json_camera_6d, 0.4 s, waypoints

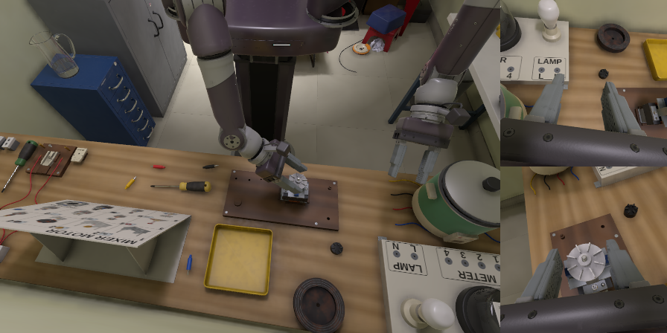R 131 34 675, 77 50 40, -30 83 -47, 58. L 358 19 565, -21 96 18, -95 -24 19, 50. Base. Camera 738, -4 -50 -87
{"right": {"position": [0.131, 0.034, 0.675], "rotation": [0.564, -0.242, -0.790, -0.297, 0.832, -0.467], "gripper": 0.058}, "left": {"position": [0.358, 0.019, 0.565], "rotation": [-0.225, 0.135, -0.965, -0.952, -0.244, 0.187], "gripper": 0.050}, "base": [0.000, 0.000, 0.000]}

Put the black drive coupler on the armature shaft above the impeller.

{"right": {"position": [0.060, 0.000, 0.642], "rotation": [0.569, -0.117, -0.814, -0.439, 0.794, -0.421], "gripper": 0.058}, "left": {"position": [0.327, 0.060, 0.574], "rotation": [-0.558, 0.253, -0.791, -0.815, -0.349, 0.463], "gripper": 0.050}, "base": [0.000, 0.000, 0.000]}
